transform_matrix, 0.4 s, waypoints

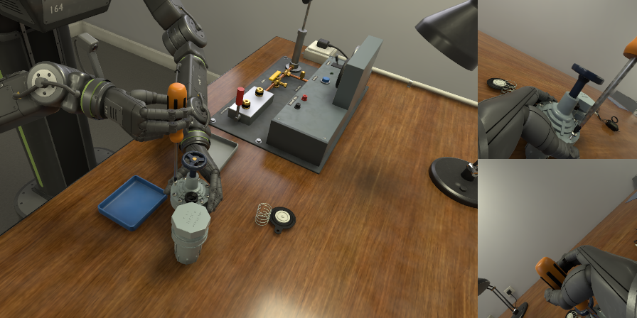R 574 -206 249, 64 76 -9, 77 -64 4, 22, tips 13 22 104, 20 57 105, 6 57 106, -8 34 52, -18 33 47. L 601 -223 70, 8 -95 -31, -100 -8 0, 72, tips 13 1 105, 18 -88 105, 3 -79 106, -10 -78 103, -23 -77 90. Camera 840 -581 566, -29 69 -67, 87 49 12
right matrix: 0.026 0.766 0.642 0.574 0.100 -0.641 0.761 -0.206 0.995 0.044 -0.093 0.249; gripper: 0.022; thumb: 0.013 0.022 0.104; index: 0.020 0.057 0.105; middle: 0.006 0.057 0.106; ring: -0.008 0.034 0.052; little: -0.018 0.033 0.047
left matrix: 0.022 -0.997 0.079 0.601 -0.310 -0.082 -0.947 -0.223 0.951 -0.004 -0.311 0.070; gripper: 0.072; thumb: 0.013 0.001 0.105; index: 0.018 -0.088 0.105; middle: 0.003 -0.079 0.106; ring: -0.010 -0.078 0.103; little: -0.023 -0.077 0.090

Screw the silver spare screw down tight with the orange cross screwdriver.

right matrix: -0.012 0.937 0.350 0.569 0.106 -0.347 0.932 -0.208 0.994 0.048 -0.095 0.251; thumb: 0.013 0.022 0.105; index: 0.020 0.056 0.105; middle: 0.005 0.057 0.106; ring: -0.008 0.034 0.053; little: -0.018 0.033 0.048
left matrix: 0.025 -0.997 0.079 0.601 -0.310 -0.083 -0.947 -0.223 0.950 -0.001 -0.311 0.069; gripper: 0.057; thumb: 0.012 -0.018 0.106; index: 0.016 -0.079 0.107; middle: 0.003 -0.065 0.105; ring: -0.010 -0.077 0.103
